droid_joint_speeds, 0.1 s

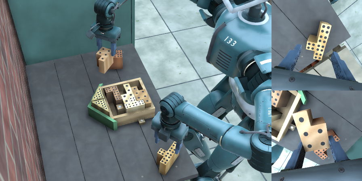R joints 99 39 -95 87 -84 91 -8, 520 -201 162, 1 -1 -100, 82 -57 1, 50. L joints 119 65 -122 125 -83 78 -77, 365 266 119, 0 -1 -100, -73 68 -1, 67. Torso joints 369. Base. Camera 588 954 1147, -11 -68 -73, -99 16 0

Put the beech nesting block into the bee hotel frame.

[-0.03, -0.18, 0.12, 0.73, 0.06, 0.03, -0.66, 0.63, 0.00, 0.00, 0.00, 0.00, 0.00, 0.00, 0.00, 0.39, 0.000, 0.000, 0.000, 0.00]
